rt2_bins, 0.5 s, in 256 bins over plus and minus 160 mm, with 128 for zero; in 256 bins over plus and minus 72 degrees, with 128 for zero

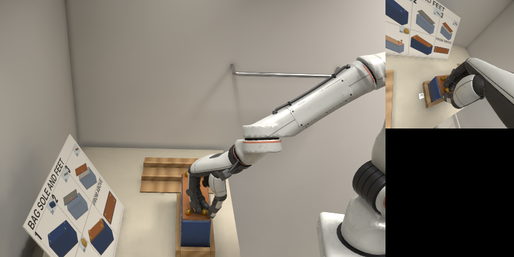R 519 93 141, 0 -1 -100, 84 -54 0, 13, tips 21 47 177, 34 84 179, 9 79 178, -14 57 94, -31 55 85. Base. Camera 431 1059 862, 12 -89 -45, -99 -16 4

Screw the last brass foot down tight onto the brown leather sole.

0 129 129 125 129 128 69 255 130 150 120 126 118 124 127 119 123 128 128 122 129 130 123 128 128 128
